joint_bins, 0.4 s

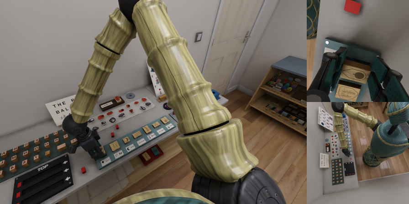R joints 128 13 34 122 108 42 -3, 574 -61 49, -1 -10 -100, 99 -12 0, 49. Torso joints 629. Base. Head -40 40. Camera 115 -55 683, 59 -49 -64, -64 -77 0

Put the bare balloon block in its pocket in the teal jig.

123 125 125 126 122 124 132 92 128 128 128 128 128 128
